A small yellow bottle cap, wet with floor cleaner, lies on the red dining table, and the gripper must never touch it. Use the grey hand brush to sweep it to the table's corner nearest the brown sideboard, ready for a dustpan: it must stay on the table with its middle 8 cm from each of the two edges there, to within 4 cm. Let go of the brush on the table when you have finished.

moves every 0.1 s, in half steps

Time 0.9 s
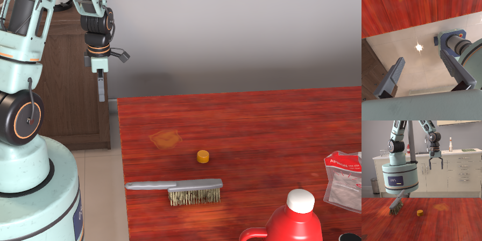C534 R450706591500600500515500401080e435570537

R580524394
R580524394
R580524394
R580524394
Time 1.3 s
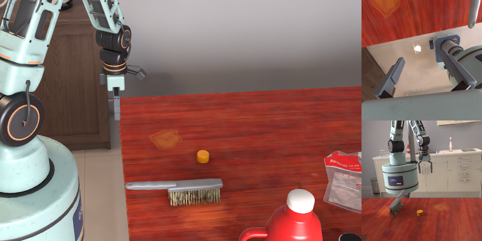C534 R463710573500600500515500401080e442568530

R580524394
R578524395
R578526396
R577532397
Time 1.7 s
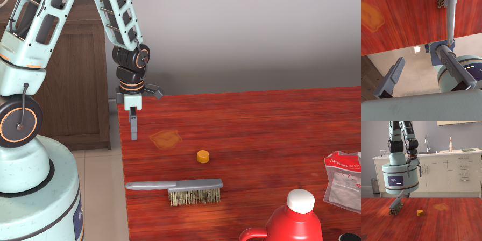C534 R476714555500600500515500401080e451569523

R576544400
R572558406
R563570416
R552574431
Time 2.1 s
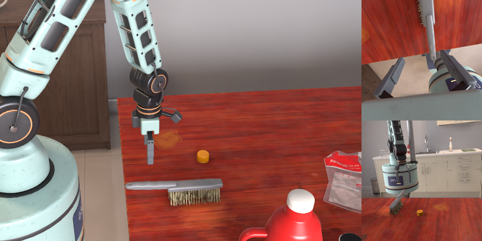C534 R488723539500600500515500401080e464574518

R538566450
R525552466
R514534481
hold
